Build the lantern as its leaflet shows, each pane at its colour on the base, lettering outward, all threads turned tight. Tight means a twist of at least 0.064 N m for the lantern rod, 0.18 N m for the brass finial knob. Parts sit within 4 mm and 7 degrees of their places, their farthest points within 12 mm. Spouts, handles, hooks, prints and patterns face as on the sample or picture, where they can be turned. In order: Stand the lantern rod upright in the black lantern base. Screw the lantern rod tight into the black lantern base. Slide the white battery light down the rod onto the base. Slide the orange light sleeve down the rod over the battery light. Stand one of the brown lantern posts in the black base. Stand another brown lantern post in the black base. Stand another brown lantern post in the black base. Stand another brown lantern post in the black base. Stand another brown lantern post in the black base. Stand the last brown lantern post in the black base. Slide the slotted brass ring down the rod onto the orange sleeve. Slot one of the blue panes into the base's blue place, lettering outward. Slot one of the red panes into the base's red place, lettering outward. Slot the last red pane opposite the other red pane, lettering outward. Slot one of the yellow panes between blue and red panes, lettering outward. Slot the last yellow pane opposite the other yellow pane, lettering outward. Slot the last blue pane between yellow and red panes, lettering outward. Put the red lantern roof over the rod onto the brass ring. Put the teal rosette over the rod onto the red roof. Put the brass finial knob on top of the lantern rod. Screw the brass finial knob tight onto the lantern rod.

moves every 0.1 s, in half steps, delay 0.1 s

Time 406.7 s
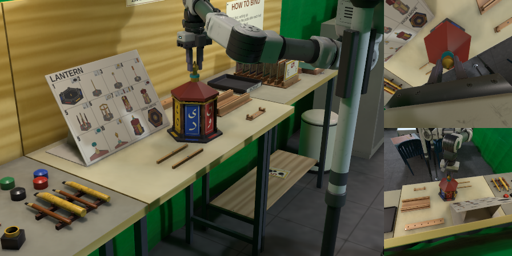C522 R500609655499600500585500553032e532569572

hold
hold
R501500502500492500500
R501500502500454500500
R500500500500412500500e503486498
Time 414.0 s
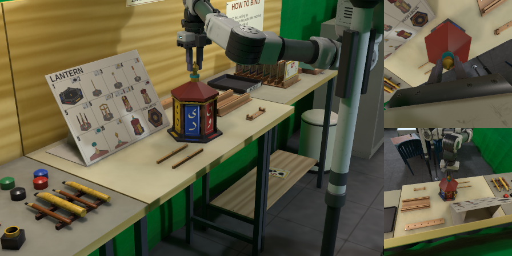C522 R500609655499600500583500555027e532570572

R499502498
R499502498499502498513
hold
hold
hold
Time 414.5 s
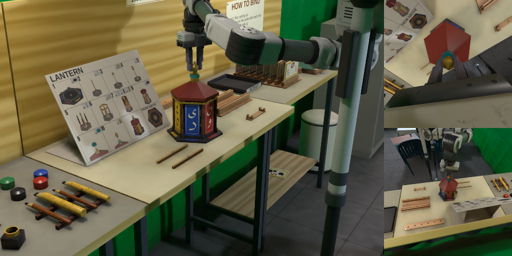C522 R500609655499600500585500553027e532571573

hold
hold
R500500500500494500500e504490495
R500500500500456500500e504488495
R500500500500414500500
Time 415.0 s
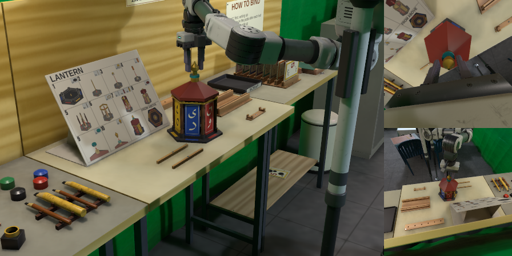C522 R499609655500600500583500556040e532570572

R501500502500392500500e505484496
R500500500500388500500
R500498500500388500500e506476498
R500500500500388500500
R499500498500388500500e506478498
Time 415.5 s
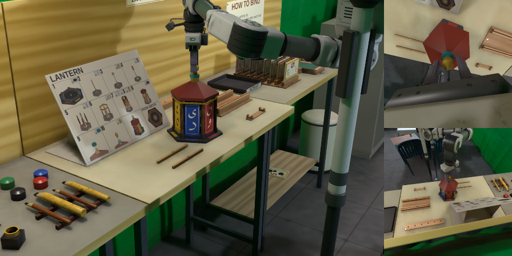C522 R500609655500600501501499600040e533566572

R500500500500390500500
R500498500500390500500e507474500
R500500500500396500500
R499500498500432500500
R500502500499474498500
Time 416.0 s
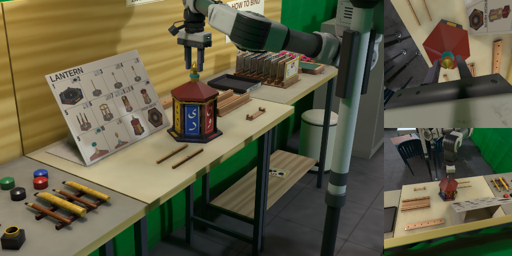C522 R499609655499600501419499559040e535560571

R500500500
R501500502500500500460
hold
R500500500
hold
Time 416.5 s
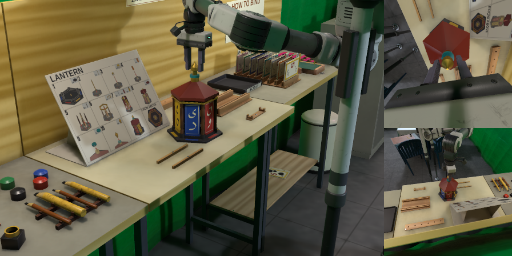C522 R500609655499600501416499555034e535560572

hold
hold
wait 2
R498500501500542500500e498504501
R498500501501584502500
R498500501501608502500e494520499
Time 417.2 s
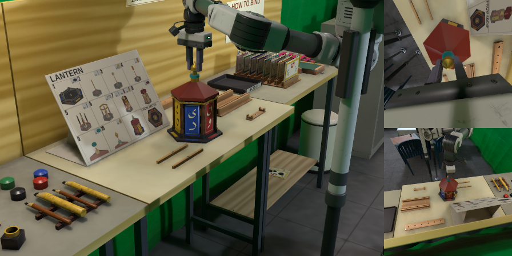C522 R500609655500600500434499575027e534562572

R498500501500610500500
R498500501500610500500e494520502
R497500500501610502500
R500500500503610500500e496518501
R503500500500610500500
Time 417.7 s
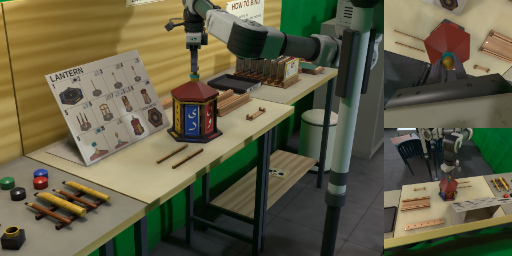C522 R499609655500600501524499597027e533567572

R500500500500608500500e497514502
R500502500500602500500
R500502500500566500500
R499502498500528500500
hold
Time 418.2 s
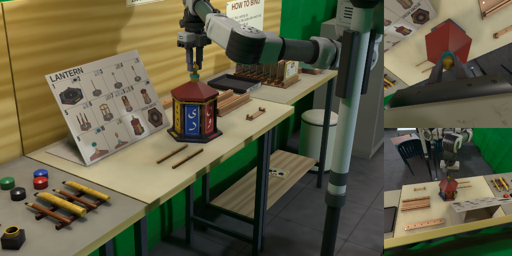C522 R500609655499600501578500563027e532570572

hold
R499502498500502500517
hold
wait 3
R500500500
hold
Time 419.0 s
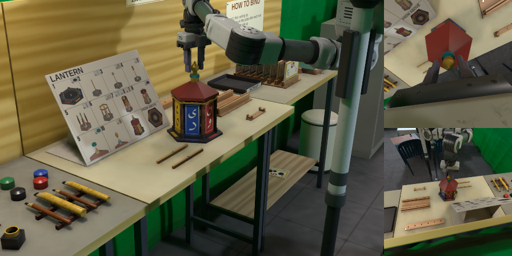C522 R499609655499600501579500561044e532570572

hold
hold
R500484500500500500540
R500464500500500500540e502478503
R502444499500500500540e505466504
R503436490500500500540e507464502
